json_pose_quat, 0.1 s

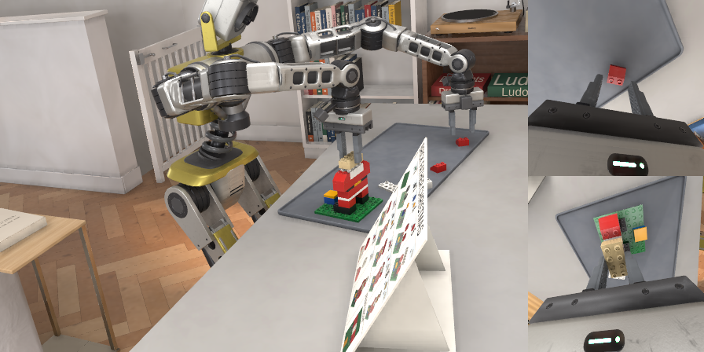R 445 -36 147, 1 0 -100, -100 -2 -1, 30. L 517 469 53, 0 0 -100, 77 64 0, 46. Base. Camera 1234 -1235 717, -62 69 -38, 77 62 -13
{"right": {"position": [0.445, -0.036, 0.147], "rotation": [0.003, -0.715, 0.699, -0.001], "gripper": 0.030}, "left": {"position": [0.517, 0.469, 0.053], "rotation": [0.000, 0.423, 0.906, -0.001], "gripper": 0.046}, "base": [0.000, 0.000, 0.000]}

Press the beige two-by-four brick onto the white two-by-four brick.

{"right": {"position": [0.444, -0.035, 0.145], "rotation": [0.003, -0.718, 0.696, -0.001], "gripper": 0.000}}
